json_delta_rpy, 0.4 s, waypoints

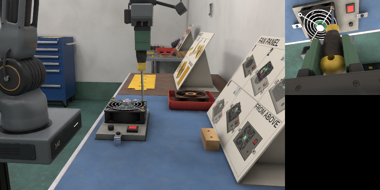R 442 -48 241, 0 0 -100, 2 -100 0, 31. Base. Camera 503 -768 288, -8 97 -25, 100 9 1

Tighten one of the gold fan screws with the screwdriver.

{"arm": {"position": {"x": 0.2, "y": 0.0, "z": -2.7}, "rotation": {"roll": 0.1, "pitch": 0.3, "yaw": 0.0}, "grip": 0.23}, "base": {"forward": 0.6, "left": 0.0, "turn_left": 0.0}}
